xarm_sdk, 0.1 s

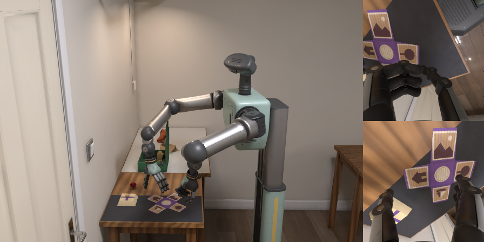R 534 -53 74, -13 16 -98, -72 66 20, 126, tips 0 -75 145, 23 74 147, 0 74 146, -23 74 146. L 370 103 73, 15 -15 -98, -68 70 -21, 0, tips 0 0 145, 23 -11 108, 0 -11 108, -23 -11 108. Base. Camera 569 1810 1073, -9 -95 -31, -99 10 0
right.set_servo_cartesian([533.8, -53.0, 73.7, 168.4, 1.7, -132.7])
right.set_gripper_position(850)
right.move_thumb(0.0, -74.8, 145.2)
right.move_index(23.0, 74.0, 147.0)
right.move_middle(0.0, 74.0, 146.4)
right.move_ring(-23.0, 74.4, 146.4)
left.set_servo_cartesian([370.3, 102.7, 72.7, -168.0, 0.1, -135.6])
left.set_gripper_position(0)
left.move_thumb(0.0, 0.0, 145.2)
left.move_index(23.0, -10.8, 108.4)
left.move_middle(0.0, -11.0, 108.2)
left.move_ring(-23.0, -10.8, 108.4)
base.move(0.0, 0.0, 0.0)

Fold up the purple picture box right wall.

right.set_servo_cartesian([536.8, -57.5, 78.0, 168.1, -0.2, -132.7])
right.set_gripper_position(846)
right.move_thumb(0.0, -74.6, 145.2)
right.move_index(23.0, 73.2, 146.9)
right.move_middle(0.0, 73.5, 146.7)
right.move_ring(-23.0, 74.1, 146.5)
left.set_servo_cartesian([369.5, 96.9, 70.6, -168.2, -0.1, -132.5])
left.move_thumb(0.0, 0.3, 145.5)
left.move_index(23.0, -11.3, 109.1)
left.move_middle(0.0, -11.5, 107.8)
left.move_ring(-23.0, -11.3, 109.1)
base.move(-0.2, -0.1, 0.0)
